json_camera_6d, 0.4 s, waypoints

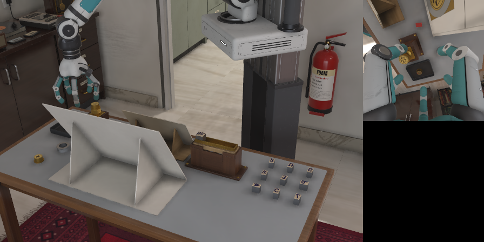R -369 -91 1613, 4 87 49, -98 -6 18, 107, tips 0 -65 146, 57 -18 146, 35 48 147, -35 48 147, -57 -18 147. Base. Camera 880, -3 -87 -48
{"arm": {"position": [-0.369, -0.091, 1.613], "rotation": [-0.182, 0.486, -0.855, -0.983, -0.057, 0.177], "gripper": 0.107, "thumb": [0.000, -0.065, 0.146], "index": [0.057, -0.018, 0.146], "middle": [0.035, 0.048, 0.147], "ring": [-0.035, 0.048, 0.147], "little": [-0.057, -0.018, 0.147]}, "base": [0.000, 0.000, 0.000]}

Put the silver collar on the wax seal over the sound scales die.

{"arm": {"position": [-0.389, -0.075, 1.605], "rotation": [0.269, 0.460, -0.846, -0.963, 0.159, -0.220], "gripper": 0.076, "thumb": [0.000, -0.052, 0.146], "index": [0.040, -0.013, 0.147], "middle": [0.025, 0.034, 0.147], "ring": [-0.025, 0.034, 0.147], "little": [-0.040, -0.013, 0.147]}, "base": [0.000, 0.000, 0.000]}
